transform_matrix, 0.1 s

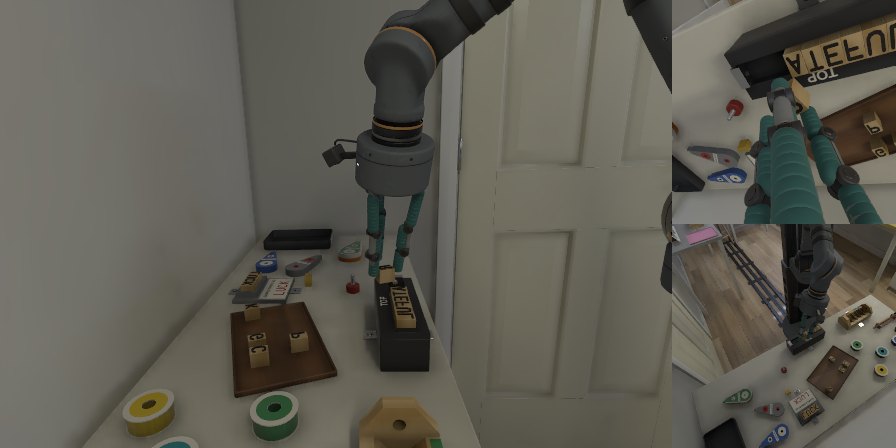R 532 -254 114, 13 -29 -95, -49 82 -31, 30. Base. Camera 459 311 320, 24 -94 -25, -97 -24 -4
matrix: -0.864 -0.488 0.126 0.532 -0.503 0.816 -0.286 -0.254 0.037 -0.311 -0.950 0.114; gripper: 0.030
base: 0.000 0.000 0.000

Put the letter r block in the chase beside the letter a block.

matrix: -0.932 -0.353 0.080 0.524 -0.360 0.883 -0.302 -0.263 0.036 -0.310 -0.950 0.112; gripper: 0.024
